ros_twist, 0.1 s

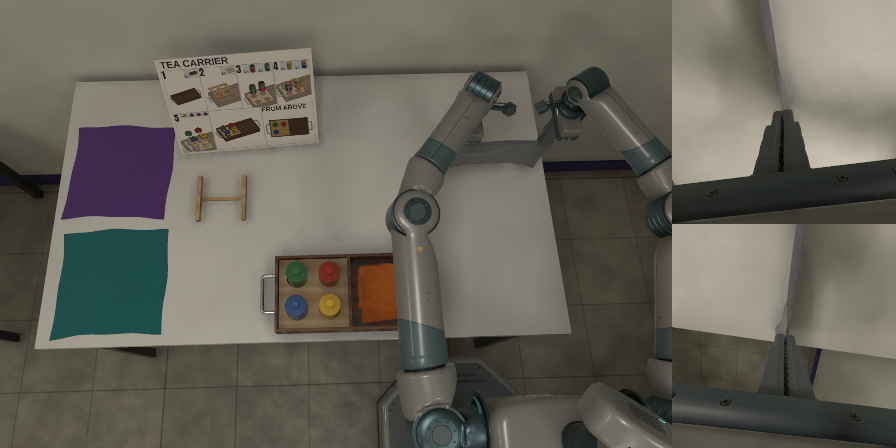R 799 -144 156, 0 0 -100, 100 2 0, 2. L 791 97 157, 0 0 -100, -100 -3 0, 2. Base. Camera 141 436 1417, 32 0 -95, -1 -100 0

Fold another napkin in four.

right_twist: {linear: {x: -0.003, y: 0.001, z: 0.010}, angular: {x: 0.00, y: 0.00, z: 0.00}}
right_gripper: {position: 0.001}
left_twist: {linear: {x: -0.002, y: 0.001, z: 0.012}, angular: {x: 0.00, y: 0.00, z: 0.00}}
left_gripper: {position: 0.004}
cmd_vel: {linear: {x: 0.000, y: 0.000}, angular: {z: 0.00}}
